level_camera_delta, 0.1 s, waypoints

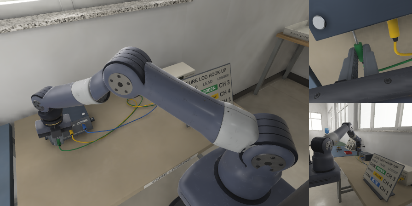R -392 589 435, -18 98 -2, 84 17 51, 12. Base. Camera 645, 0 66 75, 100 1 0

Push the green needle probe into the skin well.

R495499508500500500488 B500500500
